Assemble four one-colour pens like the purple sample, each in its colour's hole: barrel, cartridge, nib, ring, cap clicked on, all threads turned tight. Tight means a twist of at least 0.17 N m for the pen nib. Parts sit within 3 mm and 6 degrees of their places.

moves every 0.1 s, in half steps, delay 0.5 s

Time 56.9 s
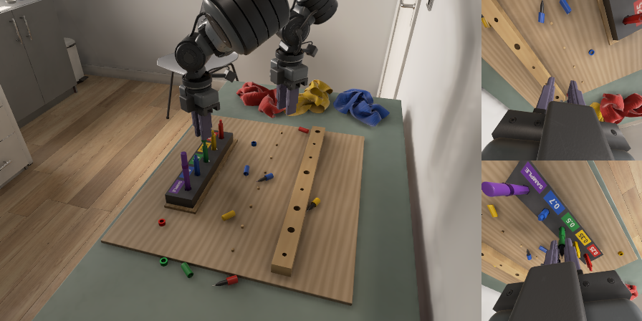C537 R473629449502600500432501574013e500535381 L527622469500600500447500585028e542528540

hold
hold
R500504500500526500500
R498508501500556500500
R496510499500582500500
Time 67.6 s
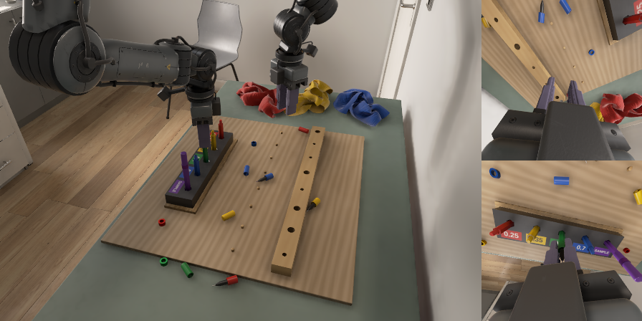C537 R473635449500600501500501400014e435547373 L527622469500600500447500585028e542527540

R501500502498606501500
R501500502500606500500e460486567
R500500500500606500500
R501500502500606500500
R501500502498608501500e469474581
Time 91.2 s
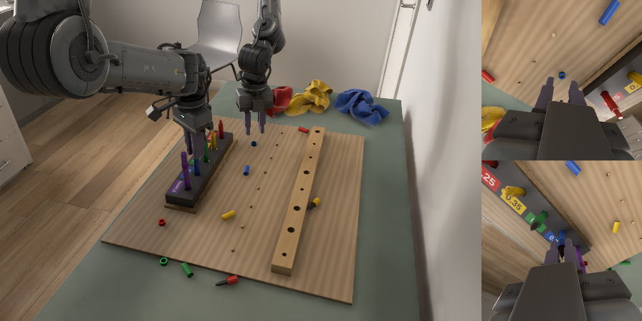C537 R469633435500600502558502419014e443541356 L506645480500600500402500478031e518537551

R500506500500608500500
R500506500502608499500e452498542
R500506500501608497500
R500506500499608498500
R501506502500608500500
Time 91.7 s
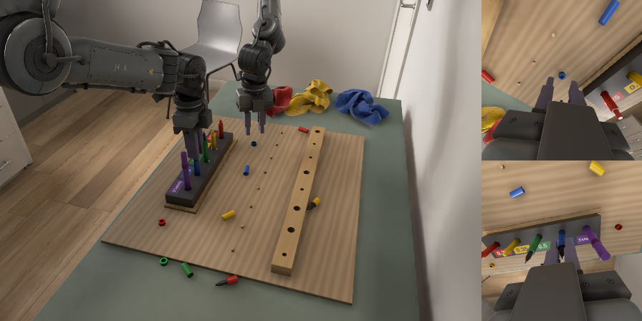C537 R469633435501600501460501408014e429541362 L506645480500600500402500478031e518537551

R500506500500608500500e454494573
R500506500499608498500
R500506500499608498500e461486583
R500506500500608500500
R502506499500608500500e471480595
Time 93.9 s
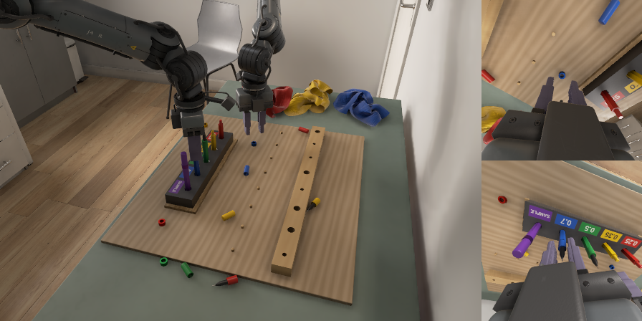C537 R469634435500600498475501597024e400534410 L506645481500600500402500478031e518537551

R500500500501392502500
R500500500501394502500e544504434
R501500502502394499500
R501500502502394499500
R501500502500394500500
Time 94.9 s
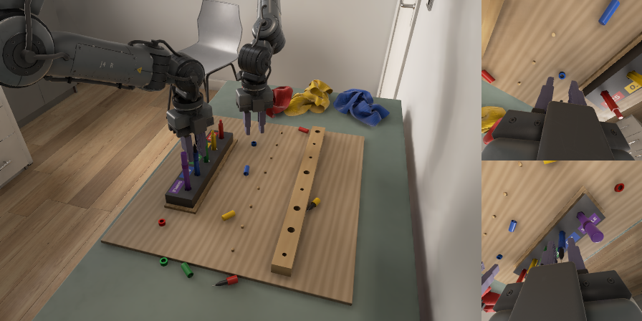C537 R468634435502600500425502434024e421541368 L506645480501600500402500478031e518537551

R500500500500394500500e560500483
R501500502500394500500
R501500502498394501500
R498502501498394501500
R500502500500394500500e573498500
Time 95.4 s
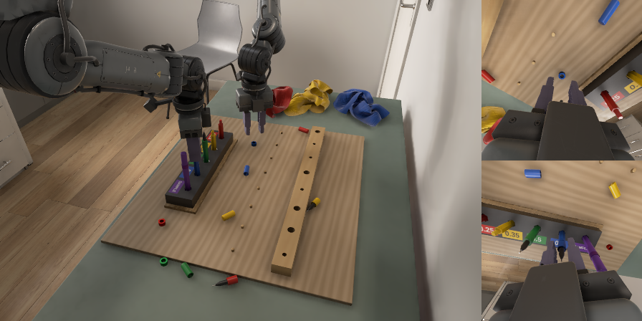C537 R469634435502600502520501402024e436541358 L506645480501600500402500478031e518537551

R500500500500394500500
R501500502498394501500
R498502501498396501476
R500500500500414500500
R501500497500438500500e553490515
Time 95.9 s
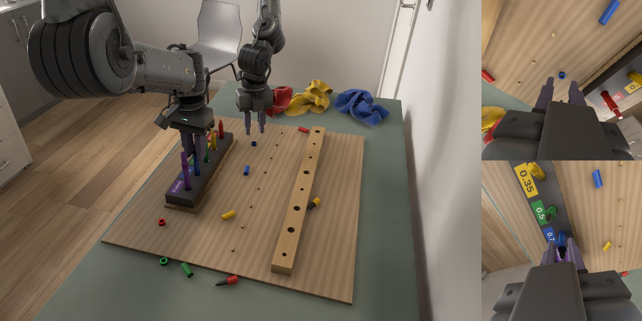C537 R468634435500600502595500468024e454541355 L506645480501600500402500478031e518537551

R498500501500466500500
hold
hold
hold
hold
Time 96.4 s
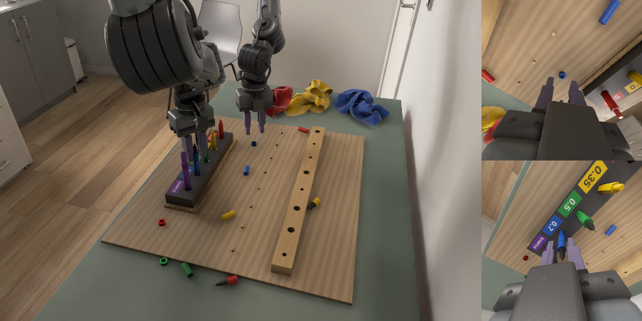C537 R469634435500600501580500560021e474539357 L506645480501600500402501478031e518538551

hold
hold
hold
hold
R498502501
hold
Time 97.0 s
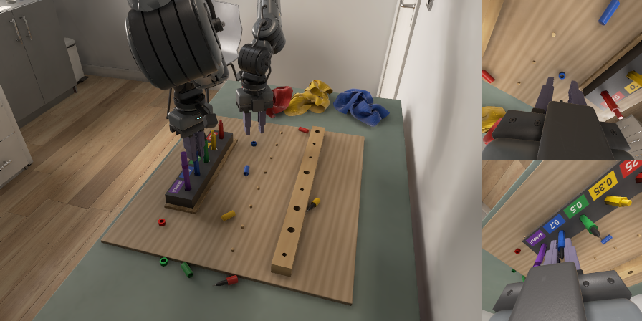C537 R468634435500600500570500571013e478538359 L506645480500600500402500478031e518538551

hold
R498502501500526500500
R498502501500554500500
R498502501500580500500
R501502502501600502500
R501502502501610502500
R498502501500612500500
R498502501502610499500e434502498
R500502500502610499500
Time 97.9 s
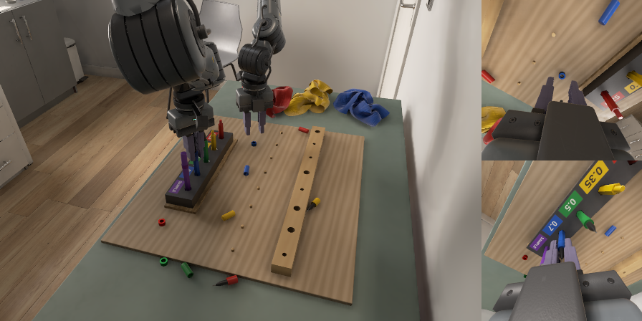C537 R468634435500600500587500549013e474539357 L506645480500600500402500478031e518538551

R500502500500612500500
R500502500500612500500
R500502500500610500500
R500502500500610500500
R500502500500612500500e449500524
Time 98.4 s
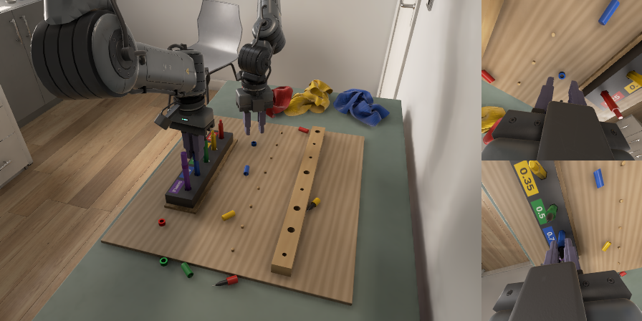C537 R468635435500600500587500451013e452541355 L506645480500600500402500478031e518537551

R500502500500612500500
R500502500500610500500
R500502500499610498500
R499502498500610500500
R499502498500610500500e447496552
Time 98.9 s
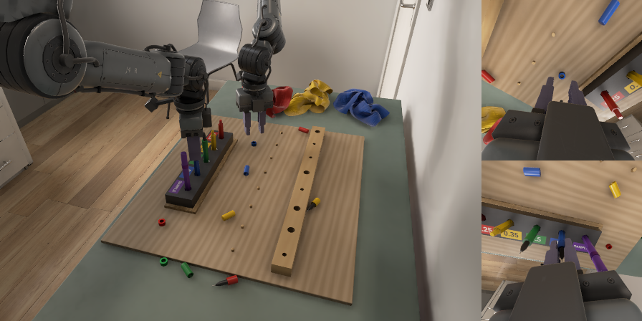C537 R468635435500600500499500400013e434542360 L506645480500600500402500478031e518537551

R500502500500610500500
R500502500500610500500
R500502500498610501500e458490572
R499502498498610501500
R499502498500608500500e460482586
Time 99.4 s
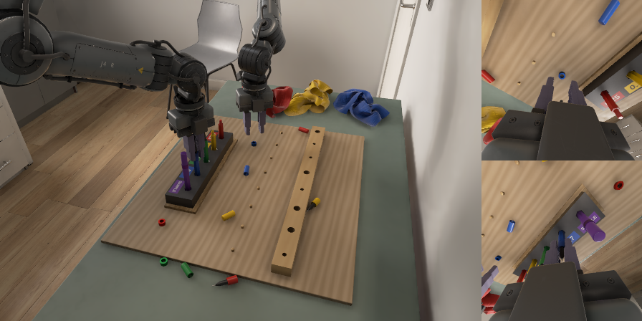C537 R468635435500600500412500452013e419542371 L506645480500600500402500478031e518537551

R497502499500608500500
R499502498498608501500e475476594
R498502501498604501510
R497502499498588501500e492478580
R497502499500564500500
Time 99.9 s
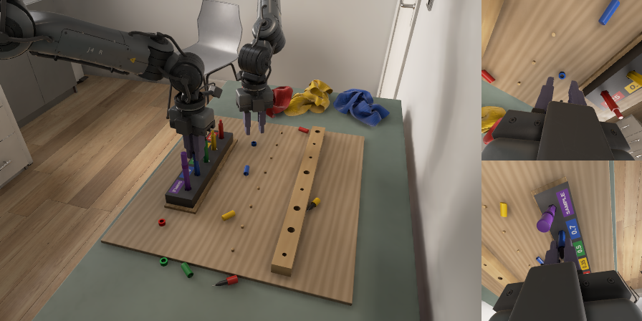C537 R469635435500600500415500553013e406539391 L506645480500600500402500478031e518537551

R499502498500534500500
hold
hold
R503498503
hold
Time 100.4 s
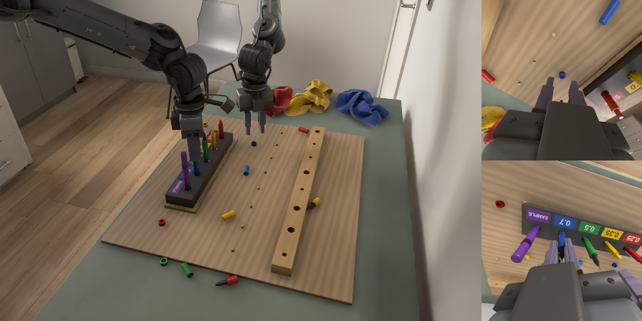C537 R468635435500600500493500600013e399532416 L506645481501600500402500478031e518537551

R502500499500500500500
R502500499
hold
hold
R500500500500474500500
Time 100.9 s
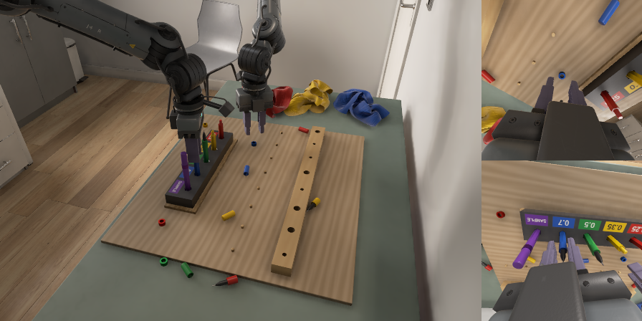C537 R468635435500600500502500600023e399530420 L506645480500600500402500478031e518537551

R500500500500446500500e504518446
R501500497500420500500
R502500499500402500500e517528409
R500500500500394500500
R500500500500394500500e531524406
R501500502500394500500
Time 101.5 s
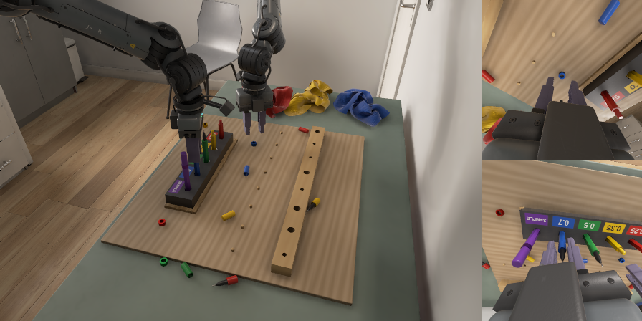C537 R468635435500600500494500600023e399531418 L506645481500600500402500478031e518537551

R500500500500392500500e543516415
R500500500501392502500
R500500500501394502500
R501500502503394501500e547506437
R501500502502394499500
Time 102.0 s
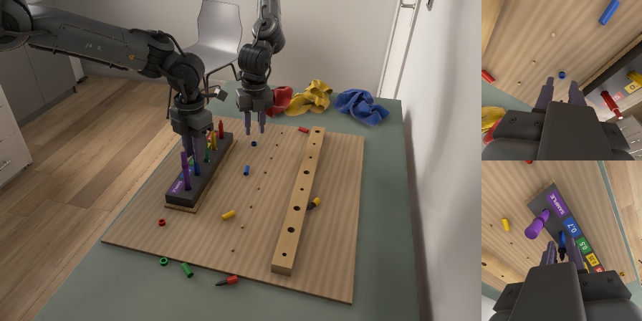C537 R468635435500600499417501556023e405538394 L506645480500600500402500478031e518537551

R502500499500394500500
R501498504501394502500
R501500502501394502500
R500500500500394500500
R500500500500394500500
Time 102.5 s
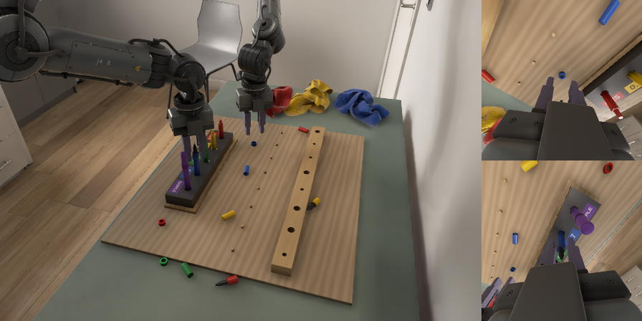C537 R468635435500600500410500457023e418542373 L506645481501600500402500478031e518537551

R501500502501394502500e557498476
R501500502501394502500
R500500500500394500500
R498500501500394500500
R500500500501394502500
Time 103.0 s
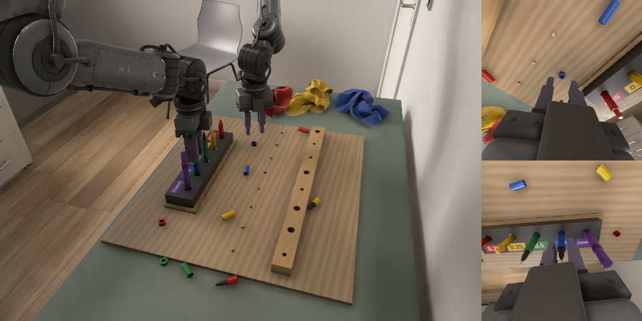C537 R468635435501600499491500400023e432542361 L506645480501600500402500478031e518537551

R501500502501394502500
R499500503500394500500
R500500500500392500500e580494507
R500500500501396502476
R500500500500416500500
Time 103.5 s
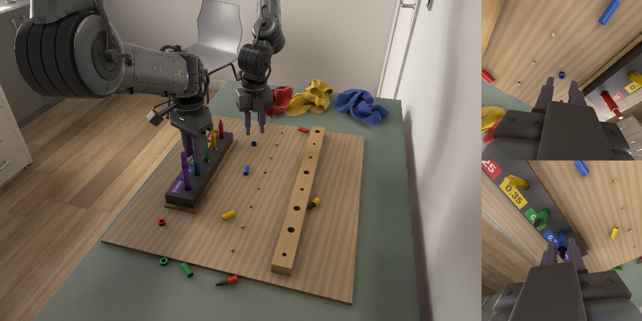C537 R468635435501600500582499442023e450541356 L506645480501600500402500478031e518537551

R498500501500438500500
R500500500498466501500
hold
R500500500500500500500
hold
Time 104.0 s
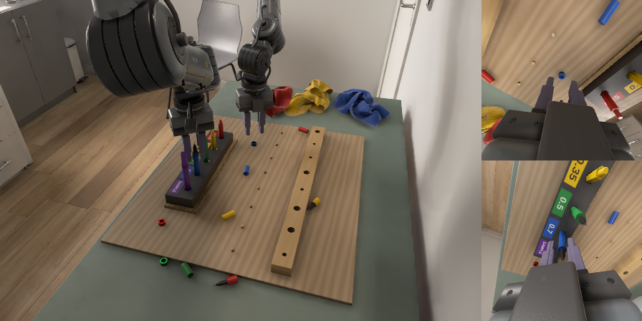C537 R468635435500600501591500541023e470540356 L506645480501600500402501478031e518538551

hold
hold
R500500500500526500500
R500500500500556500500e462506491
R500500500500582500500
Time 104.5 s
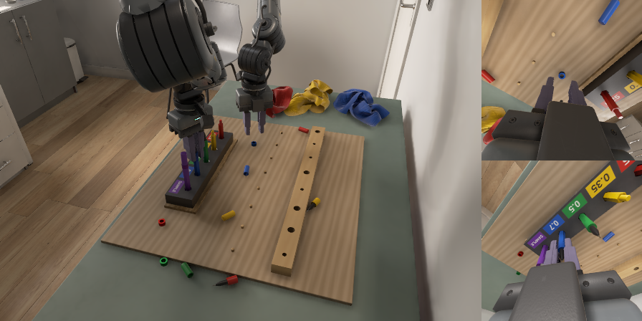C537 R468635435500600500575500566013e476539358 L506645480500600500402500478031e518537551

R500500500500598500500
R500500500500606500500
R500500500500608500500
R500500500500610500500
R500500500500610500500e439502505
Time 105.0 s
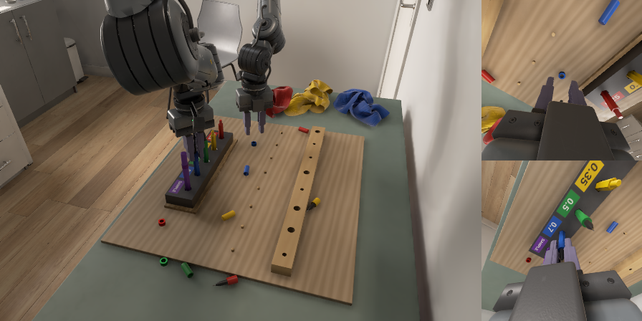C537 R468635435500600500591500542013e471539357 L506645480500600500402500478031e518537551

R500500500500608500500
R500500500500608500500
R497500499500608500500
R499500498500608500500
R498500501498610501500
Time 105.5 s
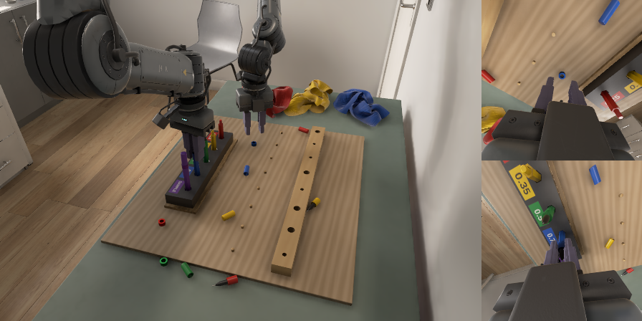C537 R468635435500600501582500443013e450542356 L506645480500600500402500478031e518537551

R498500501498610501500
R500500500500608500500e453500536
R500500500500608500500
R500500500500608500500
R498500501498608501500
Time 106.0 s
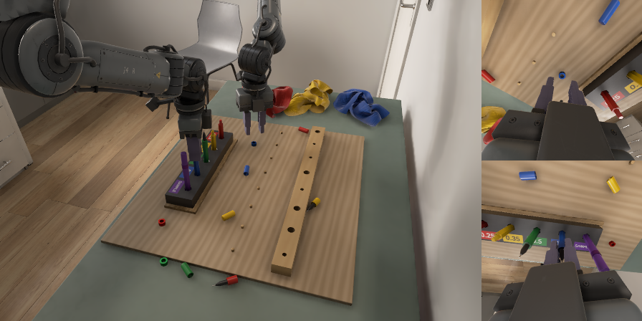C537 R469635435500600501491501400013e433542360 L506645480500600500402500478031e518537551

R498500501498608501500e455496562
R500500500500608500500
R500500500501608502500e457490576
R501500502500608500500
R501500502500608500500e467482588
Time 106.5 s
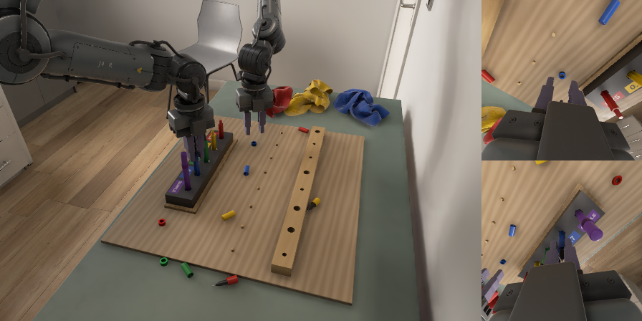C537 R468635435501600500409501459013e418541372 L506645480500600500402500478031e518537551

R501500502500608500500
R501500502500608500500e478476597
R500500500498606501511
R500500500500588500500
R500500500500564500500e499480557
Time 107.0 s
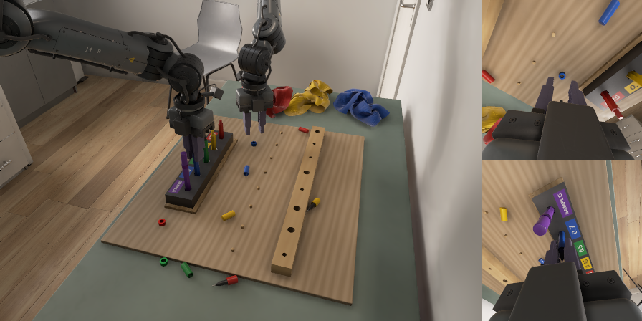C537 R468635435500600500419500559013e405538392 L506645480500600500402500478031e518537551

R500500500500534500500
hold
hold
R502500499
hold
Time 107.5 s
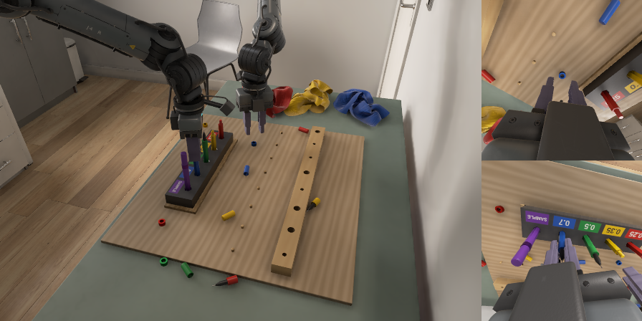C537 R468635435500600500500500600013e399531418 L506645481501600500402500478031e518537551

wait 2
R500500500500476500500
R500500500500446500500
R502500499500422500500e508526424
R503500501500404500500
R500500500500396500500e522528403
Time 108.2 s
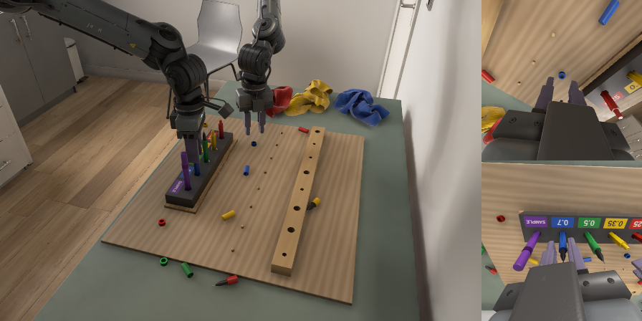C537 R468635435500600500509500600024e399530422 L506645480500600500402500478031e518537551

R498500501500394500500
R500500500500394500500
R503500501501396502500e539518417
R503500501501396502500
R501500497500396500500
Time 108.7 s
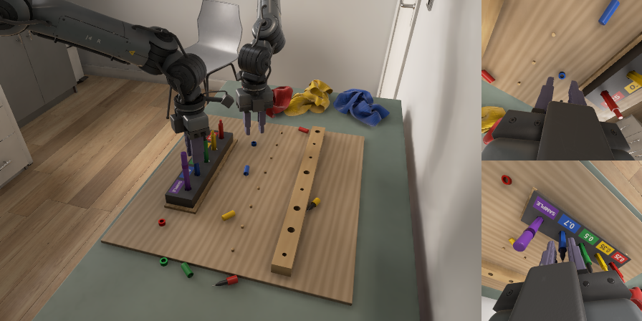C537 R468635435500600500445500584024e401535407 L506645480501600500402500478031e518537551

R499500503502394499500e544506434
R499500503503394501500
R502498499500396500500
R501498502500396500500
R501500502501396502500e550502459
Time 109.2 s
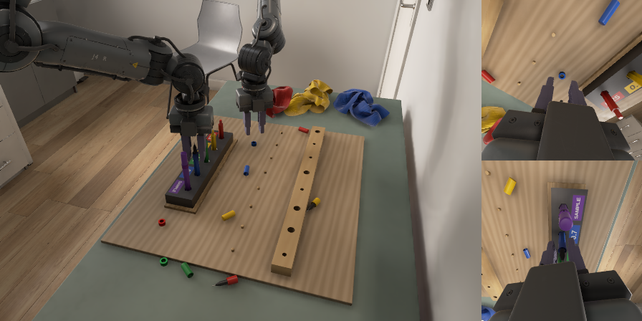C537 R469635435500600499400500497024e411541382 L506645480501600500402500478031e518537551

R501500502501396502500
R502500499500396500500
R501500502502396499500
R498500501501394502500
R498500501501394502500
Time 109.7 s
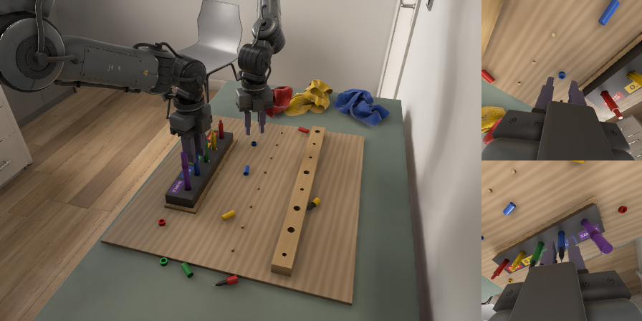C537 R468635435501600499451500413024e425542366 L506645480501600500402500478031e518537551

R501500502500396500500e563498487
R500500500500396500500
R502500499500396500500
R499500503501396502500
R501500502501396502500e573496506
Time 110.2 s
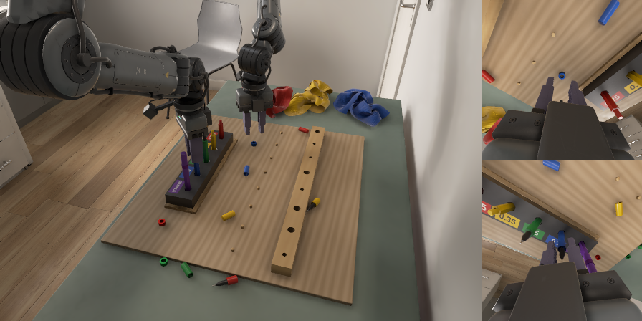C537 R468635435500600500549500413024e440542358 L506645480501600500402500478031e518537551

R500500500500398500476
R502500499500416500500
R498500501498438501500
R498500501498466501500
hold
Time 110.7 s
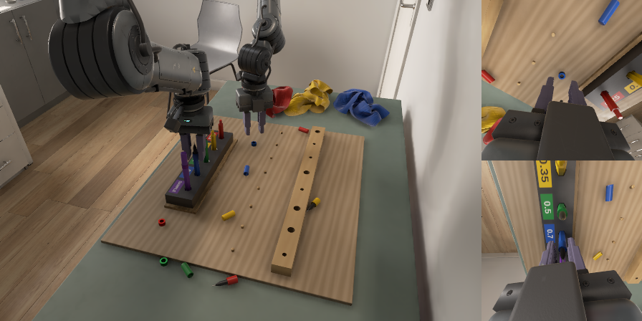C537 R468635435500600501600500497024e457541355 L506645480501600500402500478031e518537551

hold
hold
hold
R500500500500526500500 L500512500
R500500500502554499500 L500524500501500502500
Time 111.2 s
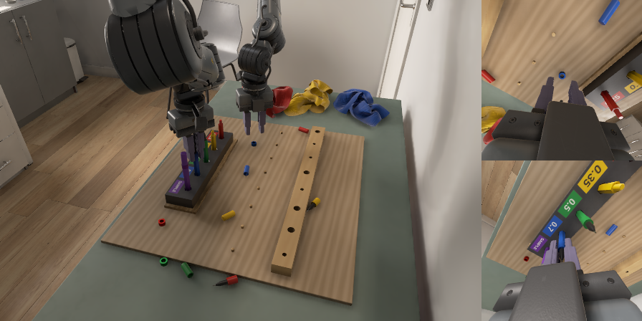C537 R468635435500600500584500554014e472539358 L506645480501600500402500478031e518537551

R498500501502578499500 L497532499
R500500500500596500500 L497534499
R500500500500604500500e432506496 L498532501
R500500500500606500500 L500526500500500500469
R500500500500606500500 L502518499
R500500500500606500500 L500512500
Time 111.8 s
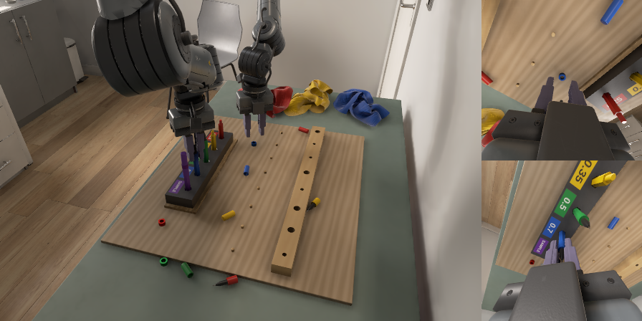C537 R468635435500600500594500535014e468540357 L506648480500600500402500478031e518538550

R500500500500606500500
R500500500500606500500
R500500500500604500500e451500517
R500500500500604500500
R500500500498606501500 L500500500
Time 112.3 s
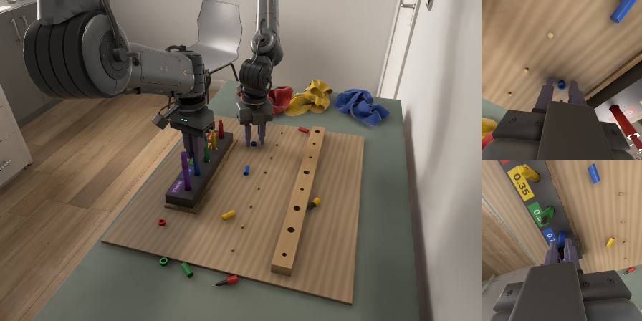C537 R468635435500600500581500441014e448542356 L506656480500600500402500478031e517540545

R498500501498606501500
R498500501500604500500
R499500498500604500500
R500500500500604500500e456498547
R498500501498606501500
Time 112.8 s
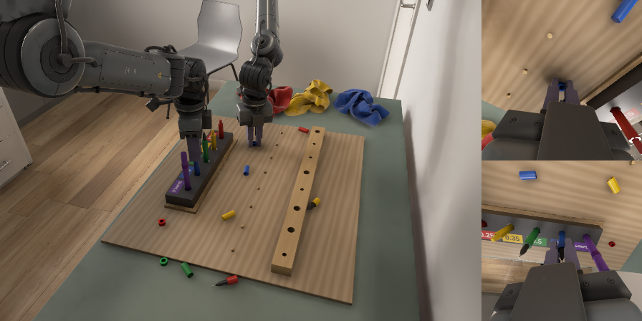C537 R469635435500600501492501400014e432542361 L506656480500600500402500478015e517541545

R500500500498606501500
R500500500500604500500e455492571
R500500500500604500500
R500500500500606500500e462486581
R500500500500606500500
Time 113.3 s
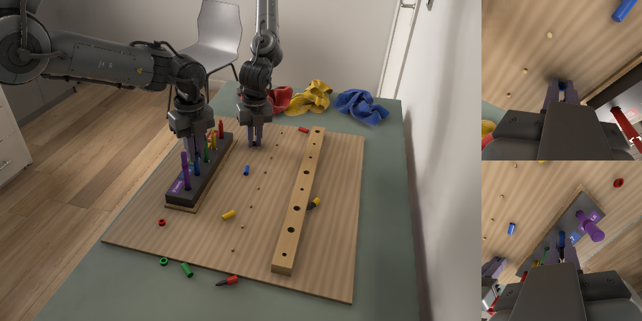C537 R468635435501600500411501455014e417541373 L506656480500600500402500478015e517541545

R500500500500606500500e472478592
R501500502500606500500
R503500501500604500500e488472596
R503500501500586500500
R502500499500564500500
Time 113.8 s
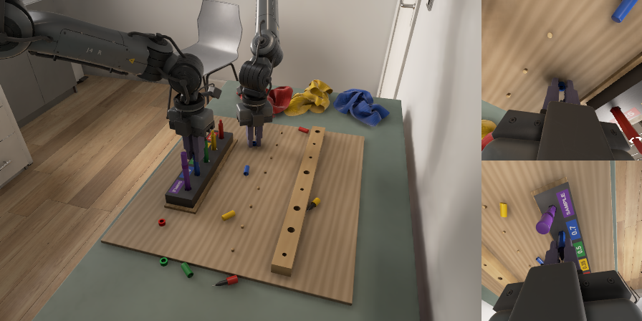C537 R468635435500600500415500553014e404538393 L506656480500600500402500478015e517541545

R502500499500536500500
hold
hold
hold
R502500499499476498500e499512471 L500486500
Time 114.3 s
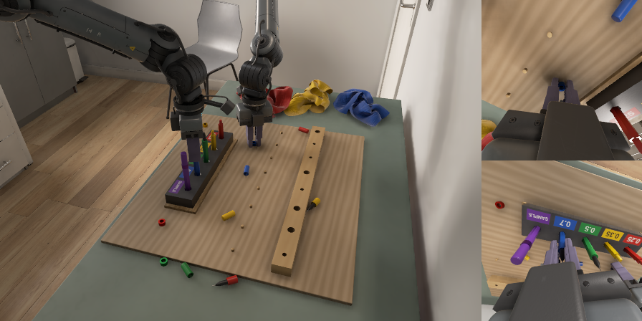C537 R468635435500600500493500600014e399531418 L506656480500600500402500478015e517541545

R502500499499452498514 L500472500
R502500499500448500500 L500462500
R502500499500458500500 L500456500
R502500499500476500500 L497448503e505484524
L489440505e505482528
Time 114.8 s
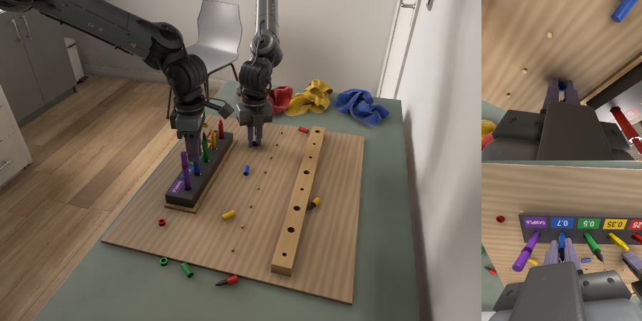C537 R468635435499600500507500600014e399529423 L506656480500600500402500478015e517541545

L482436508
R499498503 L468440506
R498482501e495498489 L457450490
R498462501e492498482 L451460471
R499446498 L448468455
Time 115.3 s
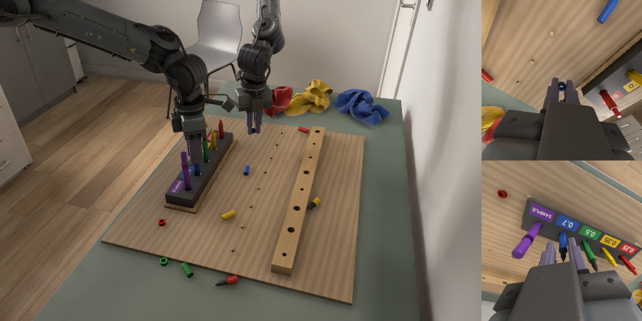C537 R468635435499600500471500596028e400533412 L505643481500600500402500478015e518538551

R501434496500500500494 L453474450
R507424475 L457480444
R511426448498498501500e507512456 L461482441
R517468419498496501500 L462482439
R525516400500496500500 L462484439
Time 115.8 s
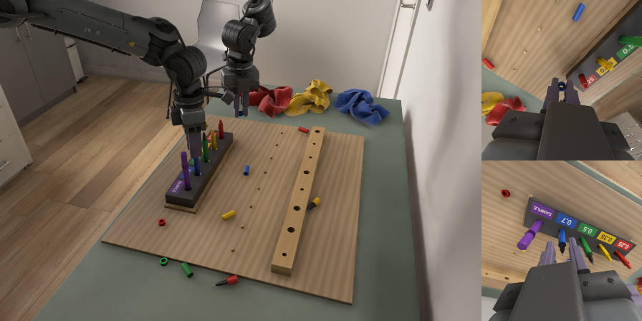C537 R468629435499600500472500596028e399533410 L495629477500600500402500478015e514536555

R527538393 L462486439
R522544397500498500500 L464486440
R522550397500496500500 L467488441
R522552395 L466490439
R522552395499496498500 L470492444
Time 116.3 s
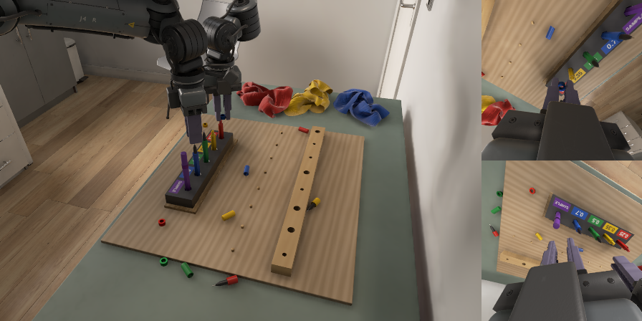C537 R472615421500600500470500595022e398533401 L484623462500600500402500478015e503545544

R522550397 L474492451
R522550397500498500500 L479496458
R522550397500496500500e571546473 L483500466
R521546407 L488504476
R517542421 L491506486
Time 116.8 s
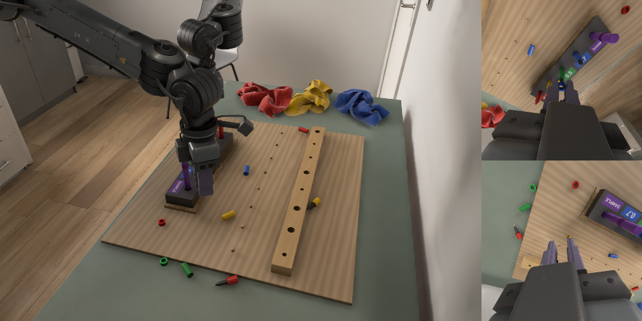C537 R478629392499600500467500595022e401532417 L474620445500600500402500478015e494550529

R513536448
R507526468498498501500
R502514487 L500500500
hold
R500500500
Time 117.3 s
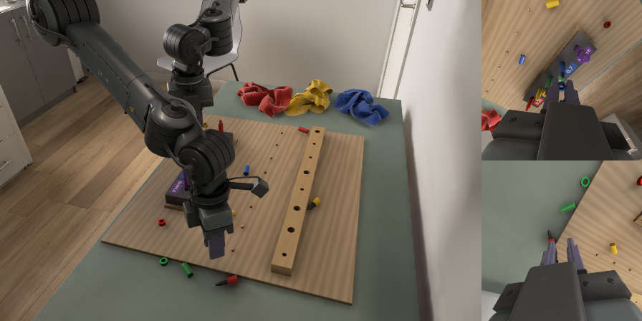C537 R484642365500600500465500594022e421544417 L469620435500600500402500478015e492552518

hold
L500502500
R500510500500502500500 L500510500
R498524501 L500522500
R498532501500502500500 L502530499
R500534500 L500534500
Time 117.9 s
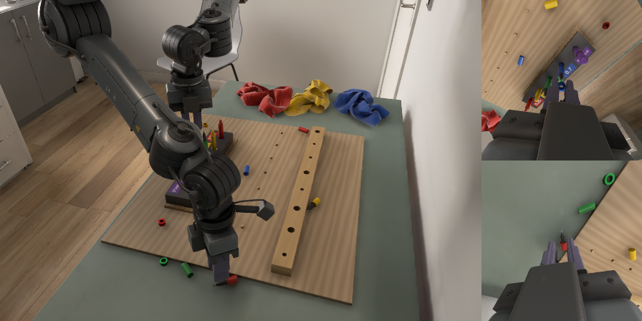C537 R485647359499600500464500593022e427547411 L469620435500600500402500478015e492552517

R500532500 L500532500
R500526500499500498478 L500526500500500500514e521498485
R500520500 L500518500
R500512500 L500512500
hold
